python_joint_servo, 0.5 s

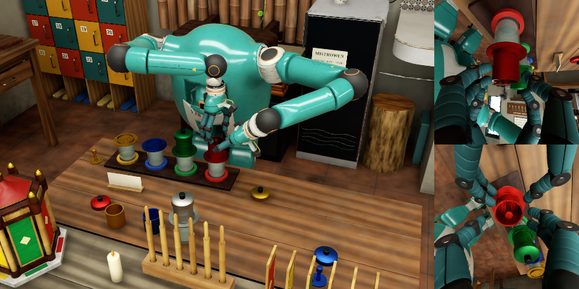R joints 132 26 -77 99 105 -87 122, 365 112 941, 1 0 -100, 94 -35 1, 68, tips 0 -44 146, 12 42 147, -12 42 147. L joints 95 87 -71 116 -39 64 10, 384 141 911, -31 -67 -67, 90 -43 1, 48, tips 0 33 146, 12 -32 147, -12 -32 147. Torso joints 384. Base. Camera 1580 524 1723, -80 -27 -54, -31 95 -2
right.servo_j([2.300, 0.449, -1.339, 1.724, 1.836, -1.523, 2.130])
right.gripper.move(0.068)
right.move_thumb(0.000, -0.044, 0.146)
right.move_index(0.012, 0.042, 0.147)
right.move_middle(-0.012, 0.042, 0.147)
left.servo_j([1.650, 1.527, -1.236, 2.032, -0.685, 1.111, 0.179])
left.gripper.move(0.048)
left.move_thumb(0.000, 0.033, 0.146)
left.move_index(0.012, -0.032, 0.147)
left.move_middle(-0.012, -0.032, 0.147)
torso.move(0.384)
base.move(0.000, 0.000, 0.000)

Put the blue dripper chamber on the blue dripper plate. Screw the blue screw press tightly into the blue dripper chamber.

right.servo_j([2.313, 0.453, -1.323, 1.714, 1.852, -1.541, 2.124])
right.gripper.move(0.076)
right.move_thumb(0.000, -0.047, 0.145)
right.move_index(0.012, 0.046, 0.147)
right.move_middle(-0.012, 0.046, 0.147)
left.servo_j([1.902, 1.409, -1.227, 1.858, -0.953, 1.395, 0.417])
left.gripper.move(0.035)
left.move_thumb(0.000, 0.025, 0.144)
left.move_index(0.012, -0.026, 0.146)
left.move_middle(-0.012, -0.026, 0.146)
